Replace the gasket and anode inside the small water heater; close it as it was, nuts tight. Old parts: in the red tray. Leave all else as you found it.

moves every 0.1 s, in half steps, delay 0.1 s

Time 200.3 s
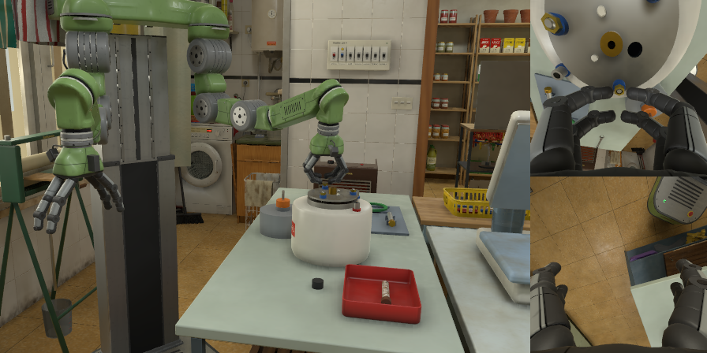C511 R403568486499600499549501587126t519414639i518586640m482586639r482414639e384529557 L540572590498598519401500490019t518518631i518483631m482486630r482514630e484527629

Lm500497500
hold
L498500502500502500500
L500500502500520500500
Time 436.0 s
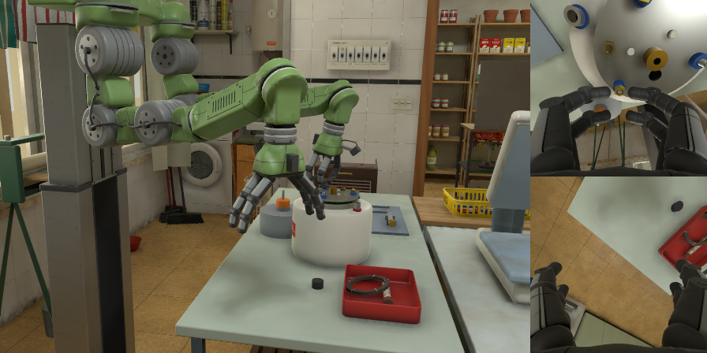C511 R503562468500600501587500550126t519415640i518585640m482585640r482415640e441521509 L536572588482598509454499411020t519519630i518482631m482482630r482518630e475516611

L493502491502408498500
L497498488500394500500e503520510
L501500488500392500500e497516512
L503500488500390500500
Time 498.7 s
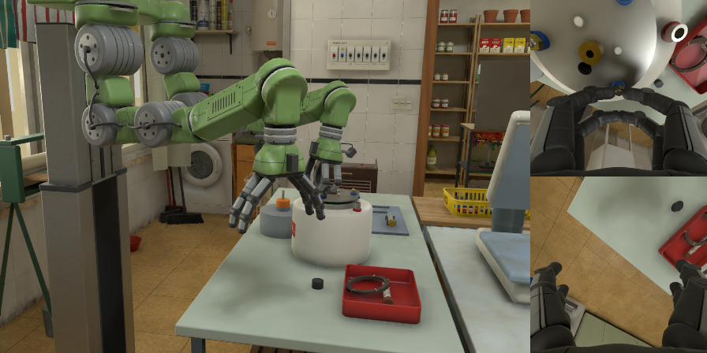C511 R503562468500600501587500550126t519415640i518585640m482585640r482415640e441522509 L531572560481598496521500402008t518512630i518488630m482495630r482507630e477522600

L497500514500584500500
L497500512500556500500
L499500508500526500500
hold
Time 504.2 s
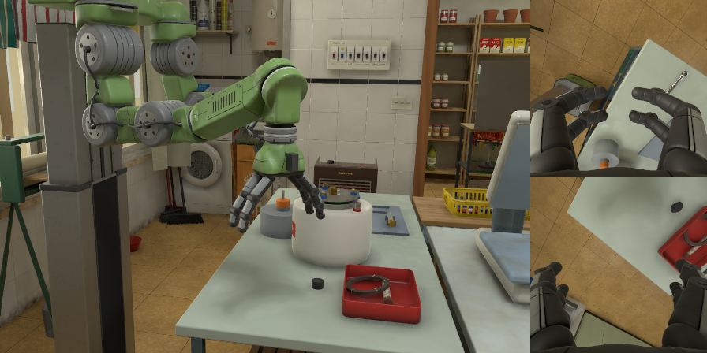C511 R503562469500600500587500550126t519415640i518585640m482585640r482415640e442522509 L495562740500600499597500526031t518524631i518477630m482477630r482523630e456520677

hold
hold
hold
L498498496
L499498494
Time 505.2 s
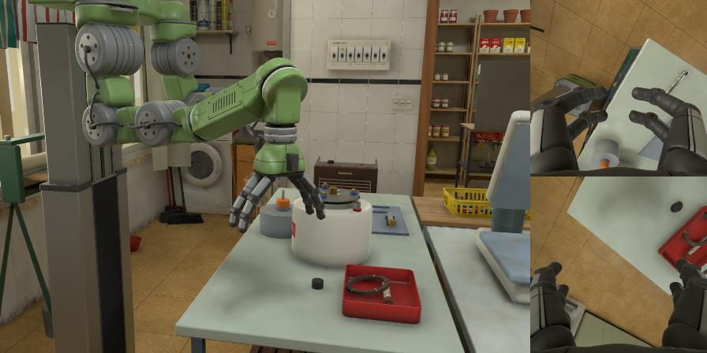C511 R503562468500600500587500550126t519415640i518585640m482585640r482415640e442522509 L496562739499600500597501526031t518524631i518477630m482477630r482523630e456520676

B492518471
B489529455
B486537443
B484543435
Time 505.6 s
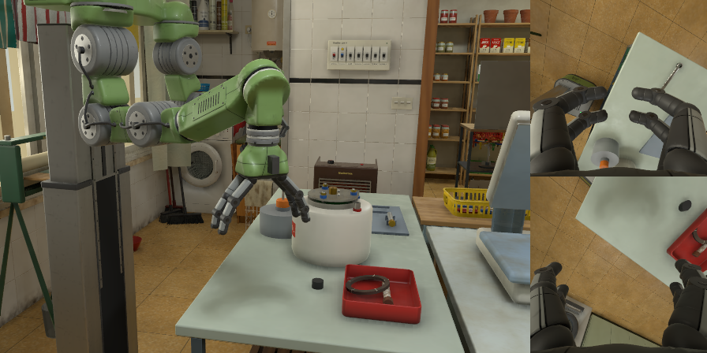C511 R492563466500600501590500543126t519415640i518585640m482585640r482415640e434521513 L506561737499600500598500518031t518524631i518477630m482477630r482523630e461520679

B483545430
B483545430
B484542434
B486537443
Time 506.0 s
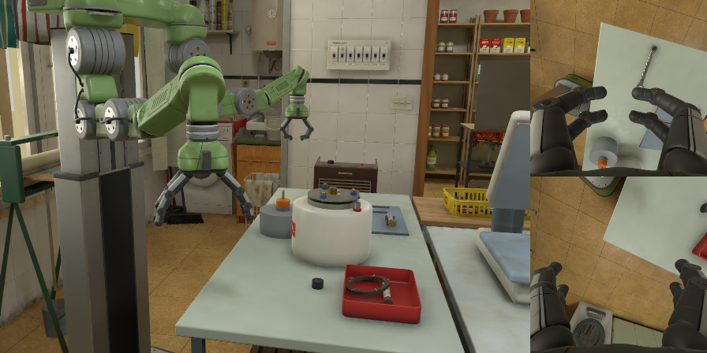C511 R461562473500600500598500522126t519415640i518585640m482585640r482415640e413522531 L535562733499600499600501496031t518524631i518477630m482477630r482523630e480520685

B489529454
B493519469
B496509485
B496505490
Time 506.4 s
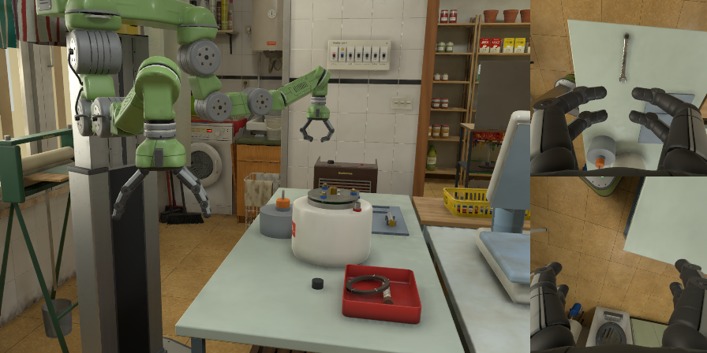C511 R445562477500600500600500509126t519415640i518585640m482585640r482415640e406522539 L550562727499600500599501484031t518524631i518477630m482477630r482523630e488520685

B492509482
B486517465
B481525450
R497492514497500499500 B476532439
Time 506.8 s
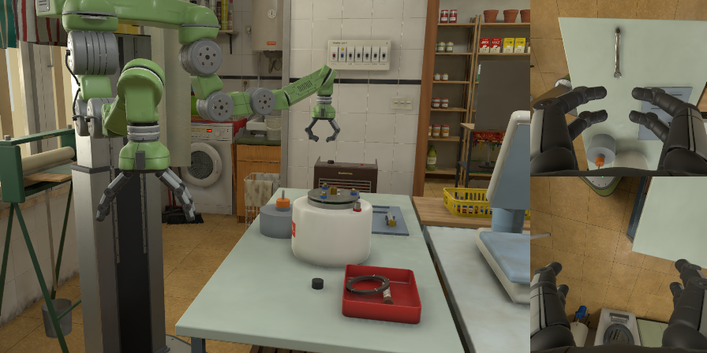C511 R433563478500600501600500502126t519415640i518585640m482585640r482415640e397521547 L556561719499600501597501476031t518524631i518477630m482477630r482523630e493520685

B473536432
B473537429
B474536430
B476533436
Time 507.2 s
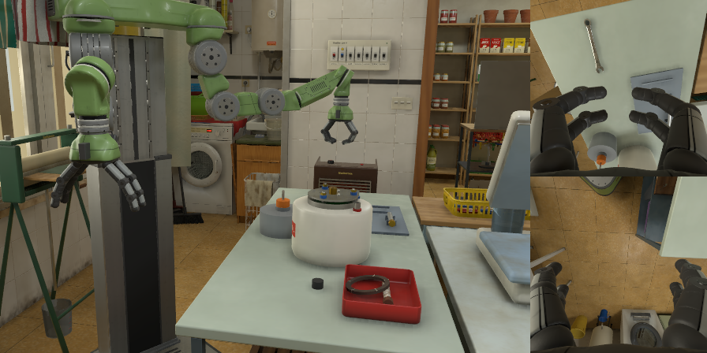C511 R403561495500600499598500482126t519415640i518585640m482585640r482415640e381522568 L572562707499600500590500457031t518524631i518477630m482477630r482523630e504520683

R500504494 B479528445
B484521457
B490514472
B496506489
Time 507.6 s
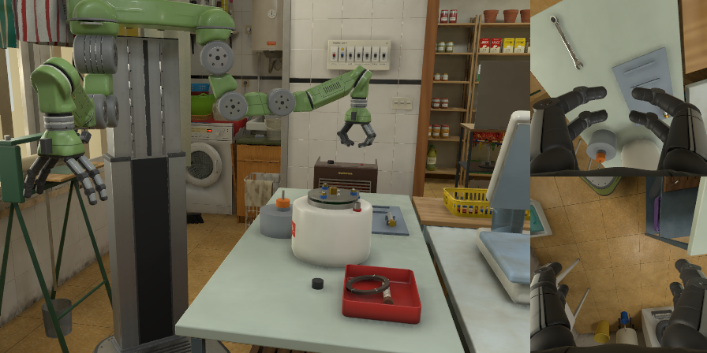C511 R384562509500600500594500467126t519415640i518585640m482585640r482415640e374522582 L583562692499600500583501444031t518524631i518477630m482477630r482523630e510520680

hold
hold
hold
hold
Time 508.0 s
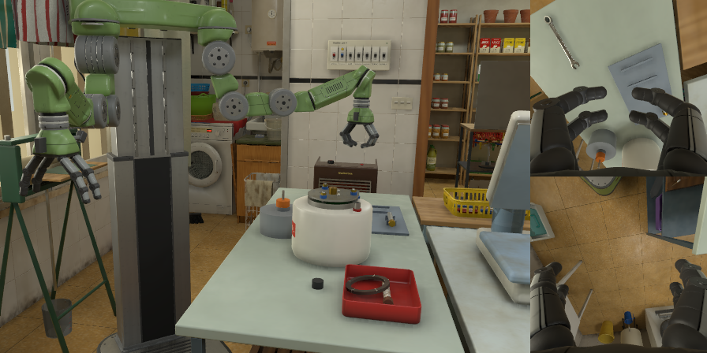C511 R383563509500600500594500466126t519415640i518585640m482585640r482415640e374522583 L583561690499600500582501443031t518524631i518477630m482477630r482523630e510520680

hold
L498500506
hold
hold
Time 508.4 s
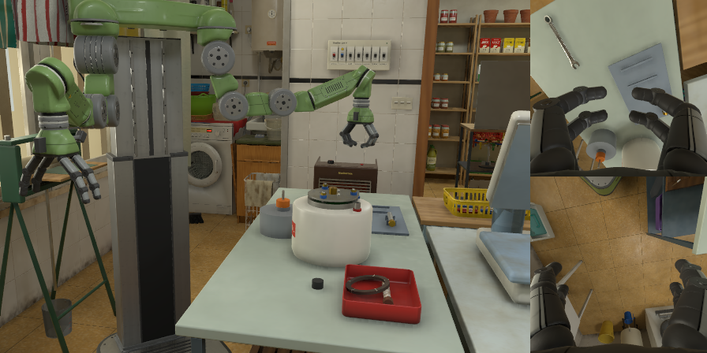C511 R383562510500600500594500466126t519415640i518585640m482585640r482415640e374522583 L583562691499600500582501443031t518524631i518477630m482477630r482523630e510520681

hold
E502500
E518500
E547500
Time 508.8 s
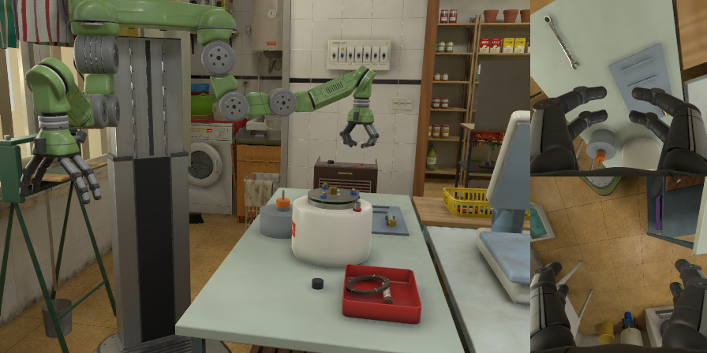C511 R383562509500600500594500466126t519415640i518585640m482585640r482415640e374522583 L583562691499600500582501443031t518524631i518477630m482477630r482523630e510520681

E582500
E608500
E619500
E610500
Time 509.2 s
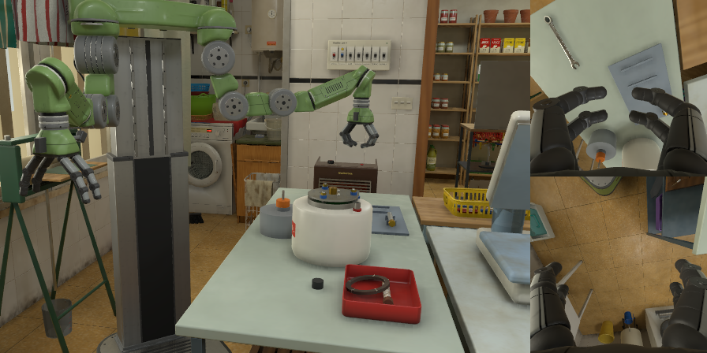C511 R383562510500600500594500466126t519415640i518585640m482585640r482415640e374522583 L583562691499600500582501443031t518524631i518477630m482477630r482523630e510520681

E584500
hold
hold
hold
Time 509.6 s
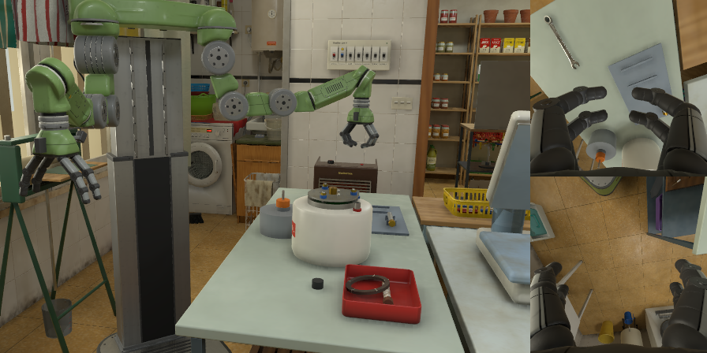C511 R383562510500600500594500466126t519415640i518585640m482585640r482415640e374522583 L583562691499600500582501443031t518524631i518477630m482477630r482523630e510520681

hold
hold
hold
hold
L494510518500496500500
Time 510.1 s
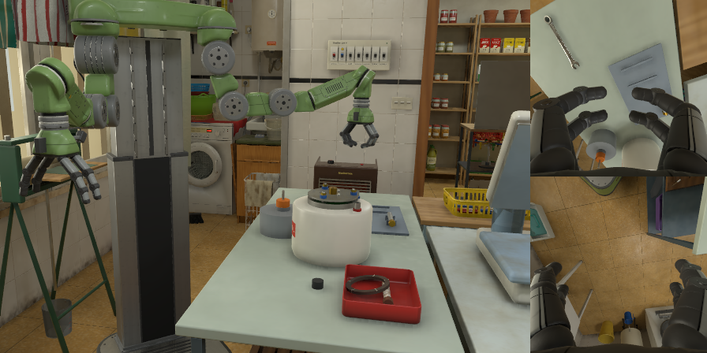C511 R383562510500600500594500466126t519415640i518585640m482585640r482415640e374522583 L583562691499600500582501443031t518524631i518477630m482477630r482523630e510520681

L489524538500494500500
L486538557500490500500
L483544569499488498500
L478552580499486498500
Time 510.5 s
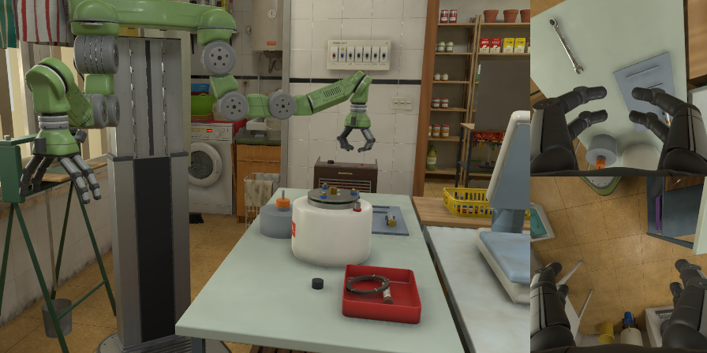C511 R383562510500600500594500466126t519415640i518585640m482585640r482415640e374522583 L581569702499600500586501449031t518524631i518477630m482477630r482523630e509525685

L473558586500484500500
L469560585500484500500
L466560583501484498500
L462562583501484498500
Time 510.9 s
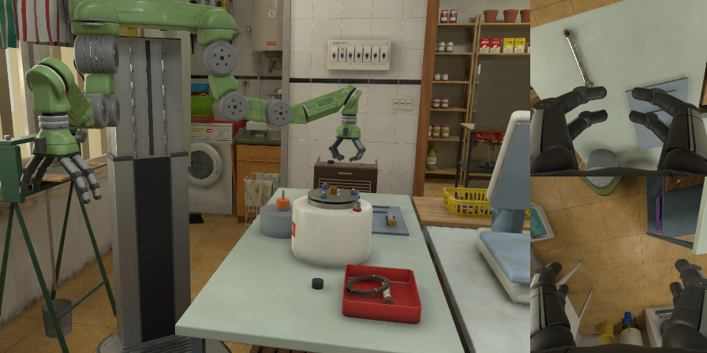C511 R383562510500600500594500466126t519415640i518585640m482585640r482415640e374522583 L576582720500600499591500459031t518524631i518477630m482477630r482523630e505532692

L460560583502484499500
L458558582502484499500
L457558578502484499500
L458554567500486500500
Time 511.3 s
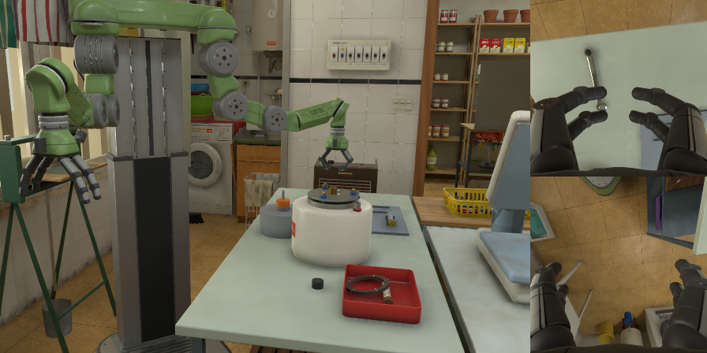C511 R383562510500600500594500466126t519415640i518585640m482585640r482415640e374522583 L568594735500600500595500469031t518524631i518477630m482477630r482523630e502536697

L462546558499488498500
L469534546501490498500
L476524533502492499500
L486512518
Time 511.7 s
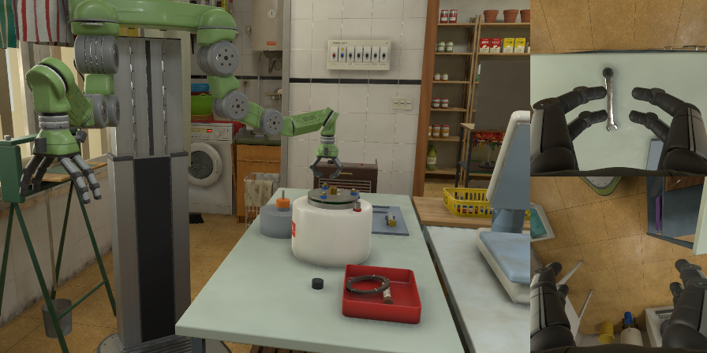C511 R383562510500600500594500466126t519415640i518585640m482585640r482415640e374522583 L561603746500600500597500477031t518524631i518477630m482477630r482523630e498540702

hold
hold
hold
L486514504
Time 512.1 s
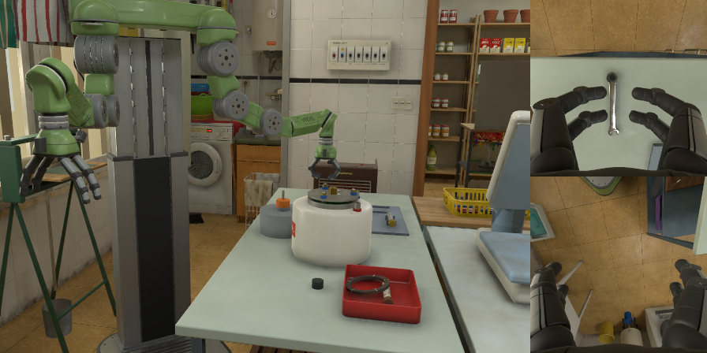C511 R383562510500600500594500466126t519415640i518585640m482585640r482415640e374522583 L560605748500600500598500479031t518524631i518477630m482477630r482523630e498540703

L477530506500498500500
L478538504500496500500
L490538503
L496536501
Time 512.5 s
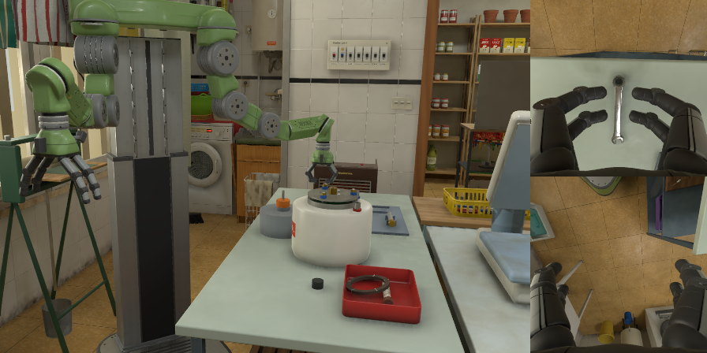C511 R383562510500600500594500466126t519415640i518585640m482585640r482415640e374522583 L557612748500600500598500480031t518524631i518477630m482477630r482523630e496543703

L498530501
L498524501
L498520501
L498512501
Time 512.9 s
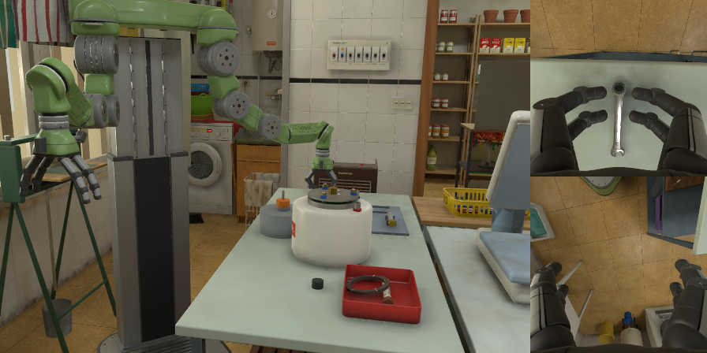C511 R383562510500600500594500466126t519415640i518585640m482585640r482415640e374522583 L557618748499600500598501480031t518524631i518477630m482477630r482523630e496544703

L498502501
hold
hold
L498500501
L498504501
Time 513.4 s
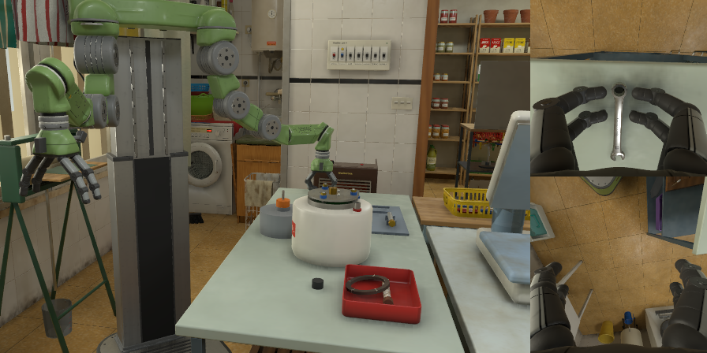C511 R383562510500600500594500466126t519415640i518585640m482585640r482415640e374522583 L557619748500600500598500480031t518524631i518477630m482477630r482523630e496544703

L498508501
L498508501
L496508501
L496510501t500499500
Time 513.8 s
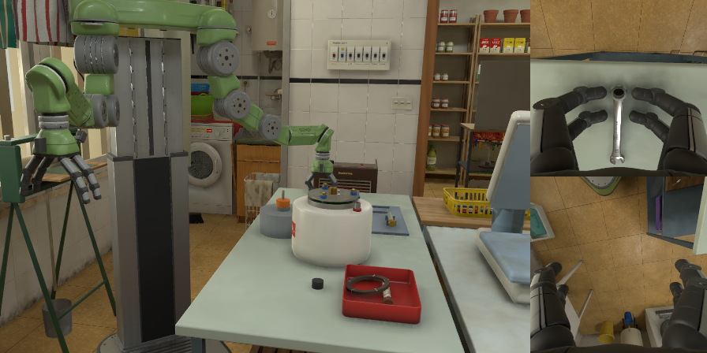C511 R383562510500600500594500466126t519415640i518585640m482585640r482415640e374522583 L557620748500600500598500480030t518523630i518477630m482477630r482523630e496544703

L498498501
L496498501r500500501
hold
hold
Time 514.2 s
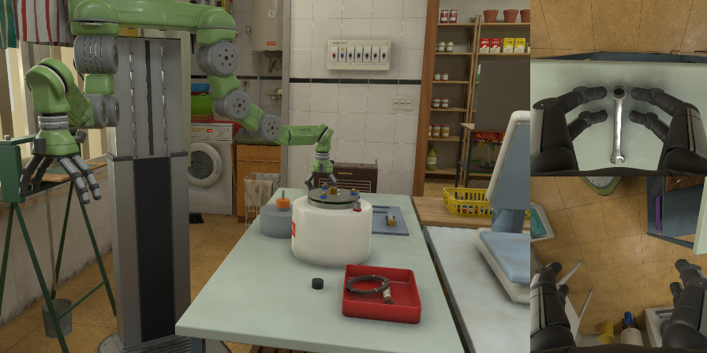C511 R383562510500600500594500466126t519415640i518585640m482585640r482415640e374522583 L557620749500600500598500480029t518523630i518477630m482477630r482523630e496544703

hold
Lt500501500
Lt500498500i500502500m500502500r500498500
Lt500495500i500505500m500504500r500495500
Lm500504500
Li500505500m500504500r500495500
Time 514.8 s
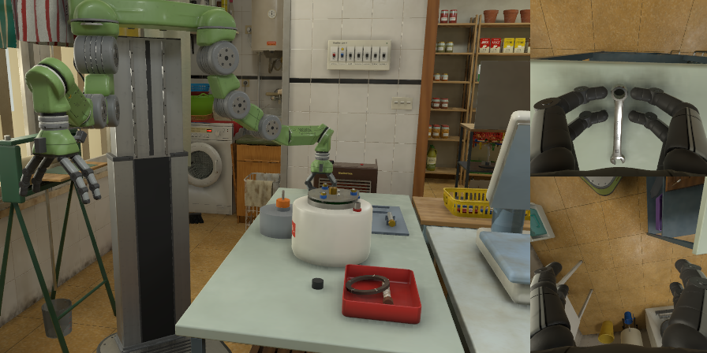C511 R383562510500600500594500466126t519415640i518585640m482585640r482415640e374522583 L557620749500600500598500480024t518520630i518480630m482479630r482520630e496544703

Lt500498500i500505500m500504500r500495500
Lt500498500i500505500m500504500r500495500
Lt500497500i500505500m500504500r500495500
Lt500502500i500499500m500504500r500495500
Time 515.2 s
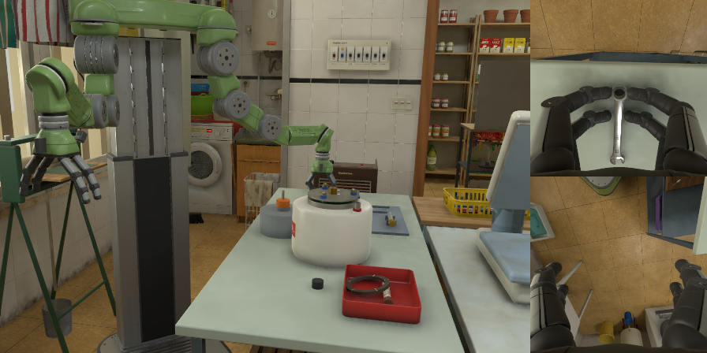C511 R383562510500600500594500466126t519415640i518585640m482585640r482415640e374522583 L557620749500600500598500480017t518517631i518485631m482484630r482515630e496544703

Li500499500m500504500r500495500
Lm500504501r500501500
Lt500498499i500503499m500502499r500498499
Lt500492497i500511495m500509495r500490495
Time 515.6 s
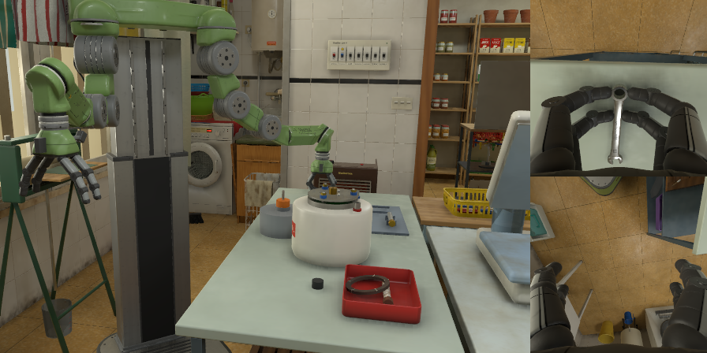C511 R383562510500600500594500466126t519415640i518585640m482585640r482415640e374522583 L557620749500600500598500480019t518519630i518484631m482487631r482513631e496544703

Lt500487494i500518490m500516490r500482490
Lt500487493i500519488m500518488r500480487
L498496501
L498478501r500482489
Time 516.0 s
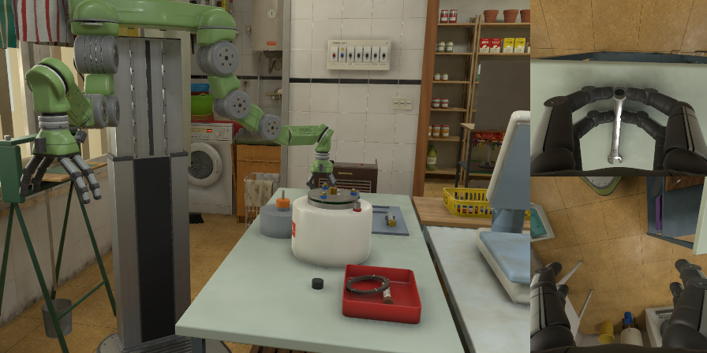C511 R383562510500600500594500466126t519415640i518585640m482585640r482415640e374522583 L557620748500600500598500480013t518515630i518486630m482488629r482511629e496544703

L498454501
L501438496
L503436489
L512440466
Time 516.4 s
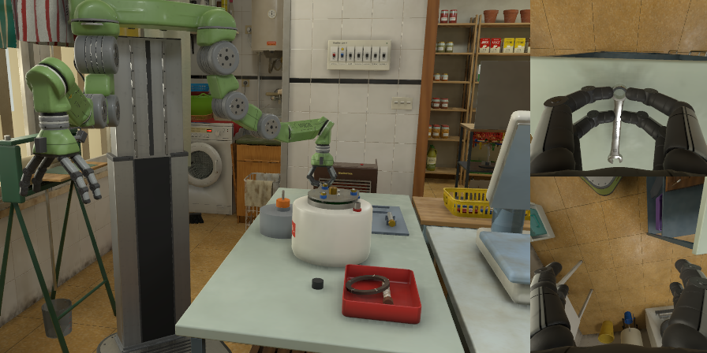C511 R383562510500600500594500466126t519415640i518585640m482585640r482415640e374522583 L558609747500600501598500480013t518515630i518486630m482488629r482510629e495543702

L521450440
L532458411
L537462389
L533462375
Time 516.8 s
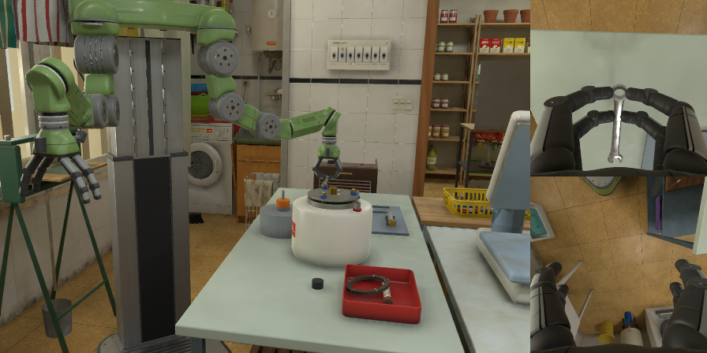C511 R383562510500600500594500466126t519415640i518585640m482585640r482415640e374522583 L564600730500600501598500480013t518515630i518486630m482488629r482510629e496543694

L526462373498498499500
L516462374
L508462376496500501500
L502464375
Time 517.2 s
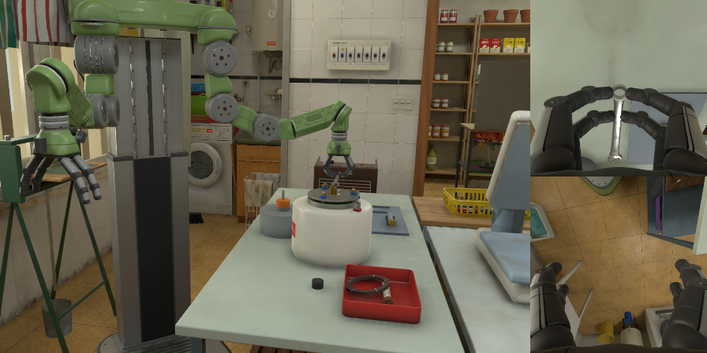C511 R383562509500600500594500466126t519415640i518585640m482585640r482415640e374522583 L569592702500600500598500481013t518515630i518486630m482488629r482510629e495543683

L496464377
L488464379498498501500
L482462379
L473462383496500501500
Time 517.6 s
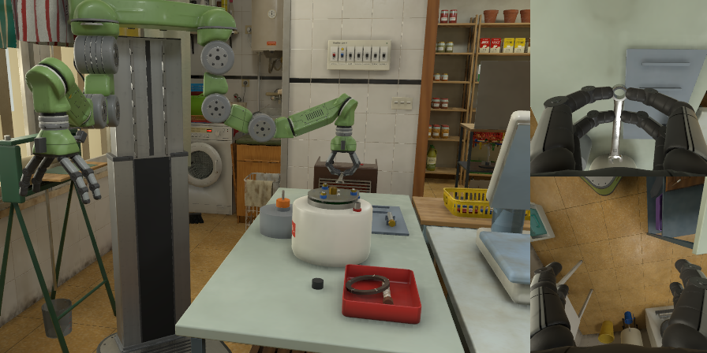C511 R383562509500600500594500466126t519415640i518585640m482585640r482415640e374522583 L567585679500600500598500482013t518515630i518486630m482488629r482510629e493542676

L468462386496500501500
L460464390
L457464393
L450462399
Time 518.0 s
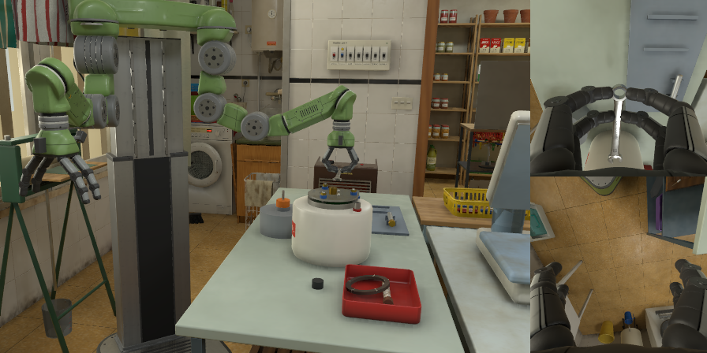C511 R383562509500600500594500466126t519415640i518585640m482585640r482415640e374522583 L559577652501600499598499482013t518515630i518486630m482488629r482510629e487539666

L445464403496498501500
L444470414
L447480425i500519487m500517490r500483490
L459496447
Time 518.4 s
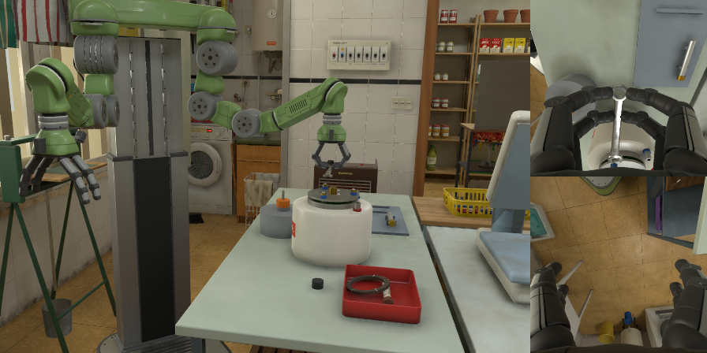C511 R383562509500600500594500466126t519415640i518585640m482585640r482415640e374522583 L548571632501600498598499483013t518515630i518486630m482488629r482510629e481537662

L475512469
L488512487
hold
hold
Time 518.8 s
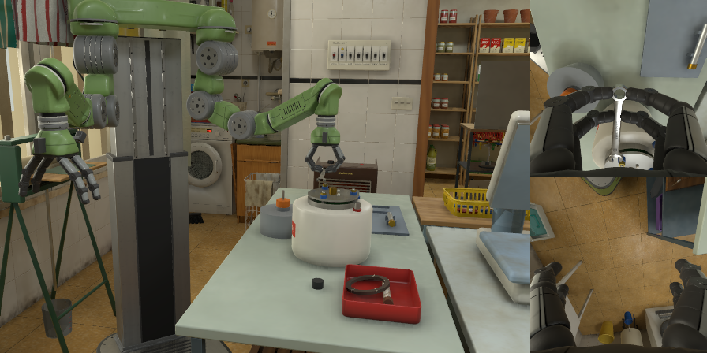C511 R383562509500600500594500466126t519415640i518585640m482585640r482415640e374522583 L545573628500600498598499483013t518515630i518486630m482488630r482510630e480538661

hold
hold
hold
L499500502
hold
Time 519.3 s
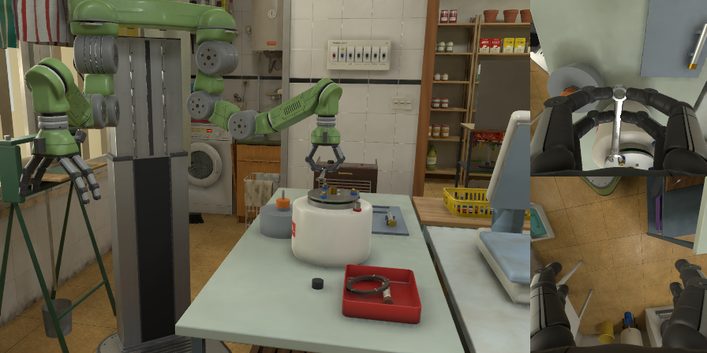C511 R383562509500600500594500466126t519415640i518585640m482585640r482415640e374522583 L544573628500600498598499483013t518515630i518486630m482488630r482510630e480538661

hold
hold
L494502493498492501500
L490506486497486503500
L492508484
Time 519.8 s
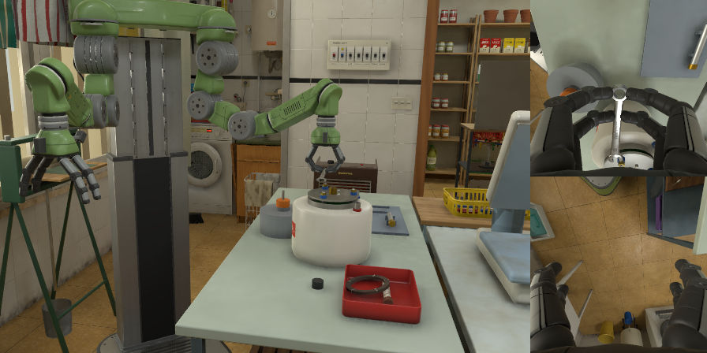C511 R383562509500600500594500466126t519415640i518585640m482585640r482415640e374522583 L544573627500600497599500486013t518515630i518486630m482488630r482510630e480539660

L496506486498496501500e503502495
L499502490e503498495
L500498492e503496495
L500498494e503496495
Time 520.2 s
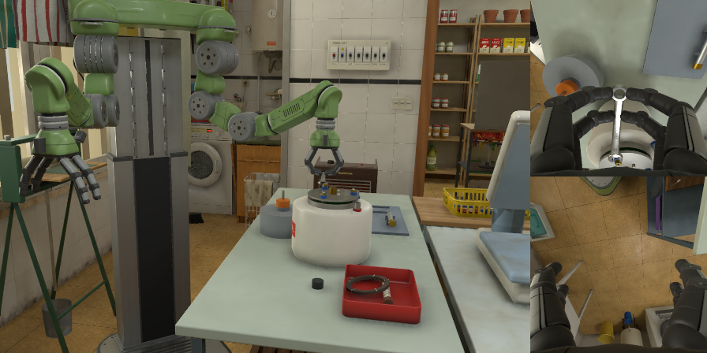C511 R383562509500600500594500466126t519415640i518585640m482585640r482415640e374522583 L543574624499600496599501490013t518515630i518486630m482488630r482510630e480539659

Re499502498 L498498494499498498500e499494498
Re501504498 L491498496500494500500e494496500
L482498501500488500500t501488492
L471498501498480501500
